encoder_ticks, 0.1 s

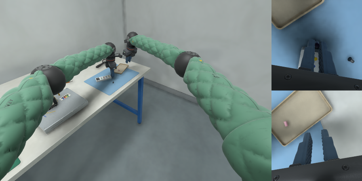R joints 84 17 -82 39 -96 71 -11, 1141 -182 83, 26 15 -95, 53 -85 1, 19. L joints 84 1 -93 35 89 -83 -43, 1052 -39 26, 0 0 -100, -98 -22 0, 9. Torso joints 611. Camera 153 -21 581, 75 -17 -63, -22 -97 0
3003,2238,1110,2490,958,2860,1926,19,3007,2056,989,2446,3058,1103,1562,9,611

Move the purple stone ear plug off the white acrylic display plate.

3003,2237,1110,2488,958,2860,1925,19,3007,2054,989,2442,3058,1101,1560,20,611
